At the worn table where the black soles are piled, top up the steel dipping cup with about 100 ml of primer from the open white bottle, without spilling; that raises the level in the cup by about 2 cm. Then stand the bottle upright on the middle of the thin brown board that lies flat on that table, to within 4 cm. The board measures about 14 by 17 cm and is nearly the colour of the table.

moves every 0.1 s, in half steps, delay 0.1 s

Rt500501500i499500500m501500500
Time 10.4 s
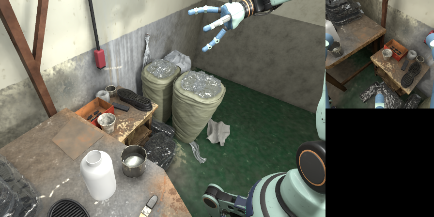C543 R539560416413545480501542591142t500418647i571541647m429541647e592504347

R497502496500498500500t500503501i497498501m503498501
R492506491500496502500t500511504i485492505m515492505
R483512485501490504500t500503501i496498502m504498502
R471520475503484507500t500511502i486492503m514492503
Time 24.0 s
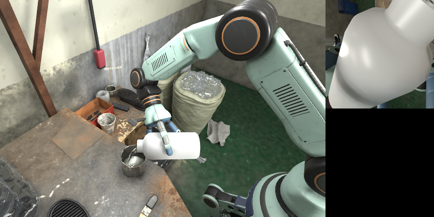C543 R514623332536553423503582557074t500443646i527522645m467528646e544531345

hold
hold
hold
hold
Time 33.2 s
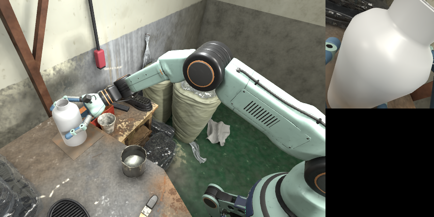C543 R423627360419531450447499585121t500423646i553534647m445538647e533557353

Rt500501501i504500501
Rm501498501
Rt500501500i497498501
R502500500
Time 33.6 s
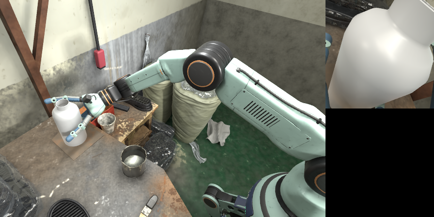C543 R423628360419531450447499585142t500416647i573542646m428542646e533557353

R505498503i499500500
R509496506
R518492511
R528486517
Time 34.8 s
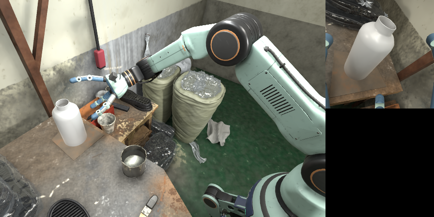C543 R444611373419530450448499585142t500418647i571541647m429541646e546539357

R523462516
R514478510
R507490503
hold
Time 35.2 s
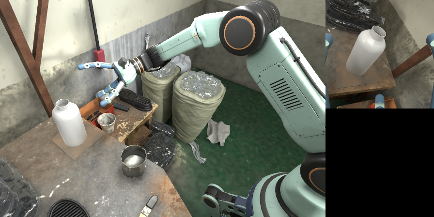C543 R451601377419531450447499585142t500418647i571541647m429541646e551533356

hold
R498500500
hold
R500500500
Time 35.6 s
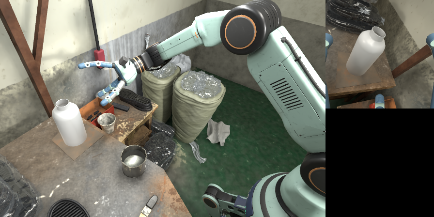C543 R451601377419531450447499585142t500418647i571541647m429541646e551533356

hold
hold
hold
hold
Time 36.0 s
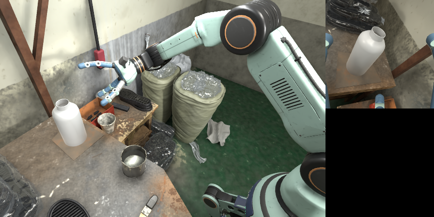C543 R451601377419531450447499585142t500418647i571541647m429541646e551533356

hold
hold
hold
hold
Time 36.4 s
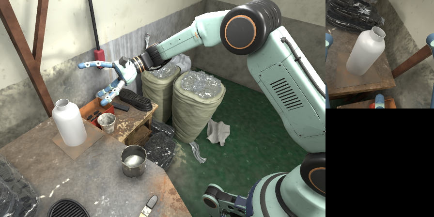C543 R451601377419531450447499585142t500418647i571541647m429541646e551533356

hold
hold
hold
hold
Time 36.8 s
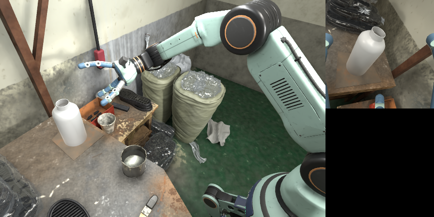C543 R451601377419531450447499585142t500418647i571541647m429541646e551533356

done
